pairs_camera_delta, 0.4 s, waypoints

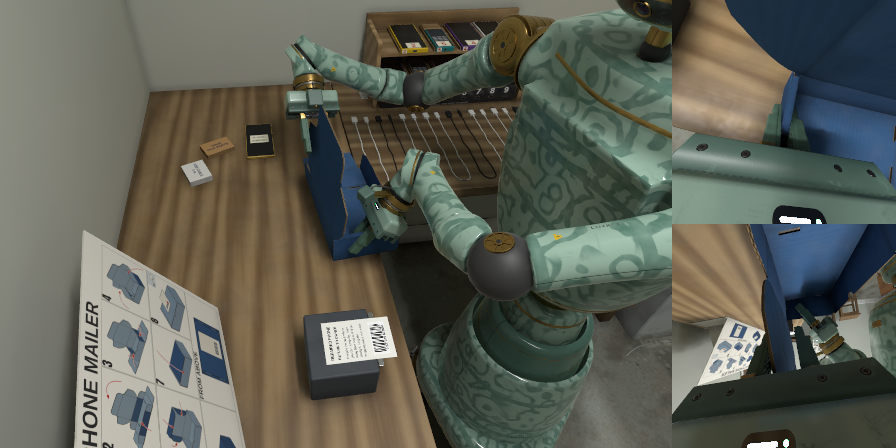R -41 -165 1028, 13 98 -13, 96 -10 26, 30. L 38 43 980, -56 67 49, -26 -70 66, 9. Base. Camera 766, 3 -70 -71

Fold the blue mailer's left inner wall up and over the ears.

R: position x=-3 y=-16 z=+3 rotation rx=+0.1 ry=+0.0 rz=-0.1 | L: position x=+1 y=+1 z=+1 rotation rx=+0.3 ry=+0.0 rz=-0.7 grip=-5 | base forward=+0 left=+0 turn_left=+0.0
